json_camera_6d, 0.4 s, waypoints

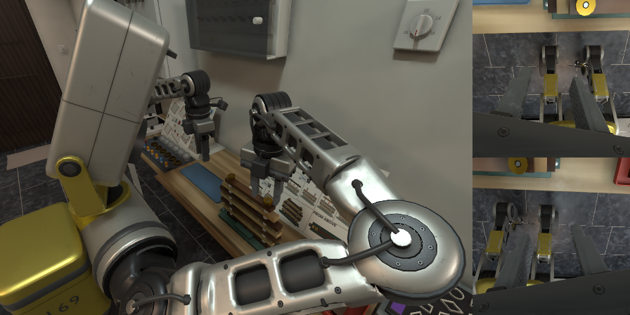R 69 87 542, 1 85 53, 83 28 -47, 44. L -102 -13 706, 2 85 52, 45 46 -77, 44. Base. Camera 1425, -1 -85 -52
{"right": {"position": [0.069, 0.087, 0.542], "rotation": [0.552, -0.448, 0.703, 0.834, 0.282, -0.475], "gripper": 0.044}, "left": {"position": [-0.102, -0.013, 0.706], "rotation": [0.892, -0.248, 0.377, 0.451, 0.457, -0.767], "gripper": 0.044}, "base": [0.000, 0.000, 0.000]}

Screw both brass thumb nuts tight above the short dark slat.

{"right": {"position": [0.068, 0.088, 0.539], "rotation": [0.557, -0.441, 0.703, 0.830, 0.284, -0.480], "gripper": 0.044}, "left": {"position": [-0.102, -0.012, 0.707], "rotation": [0.894, -0.244, 0.377, 0.449, 0.458, -0.767], "gripper": 0.044}, "base": [-0.001, 0.000, 0.001]}
